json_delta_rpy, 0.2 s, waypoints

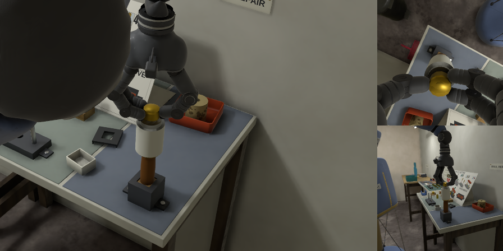R 706 -93 223, 0 0 -100, -86 50 0, 22, tips 0 -25 158, 15 19 159, -15 20 159. Base. Camera 416 -749 756, 39 69 -61, 90 -43 9

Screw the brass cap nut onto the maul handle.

{"arm": {"position": {"x": 0.3, "y": -1.0, "z": -4.2}, "rotation": {"roll": 0.1, "pitch": -0.4, "yaw": -24.5}, "grip": 0.05, "thumb": {"thumb_x": 0.0, "thumb_y": 12.9, "thumb_z": -5.4}, "index": {"index_x": 0.0, "index_y": -10.7, "index_z": -4.9}, "middle": {"middle_x": 0.0, "middle_y": -10.9, "middle_z": -4.8}}}
